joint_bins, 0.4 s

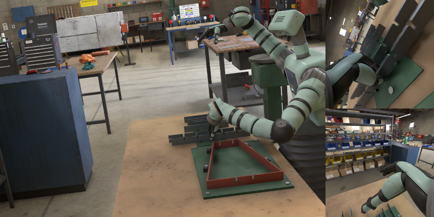R joints 146 61 -82 110 -134 102 -75, 503 -43 431, 54 51 -67, 75 -66 10, 81, tips 13 -10 103, 18 89 104, 3 90 105. L joints 51 54 -30 103 108 -77 -26, 538 155 18, 26 -7 -96, -7 99 -9, 1, tips 13 -34 104, 17 -47 105, 3 -48 105. Torso joints 179. Base. Camera 587 1933 646, 8 -96 -25, -99 -5 -13

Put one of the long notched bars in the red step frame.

128 128 128 129 128 128 128 255 128 128 128 128 128 128 128 128 128 137 134 128 133 134 124 140 0 128 128 128 128 128 128 128 128 128 128 128 128 128
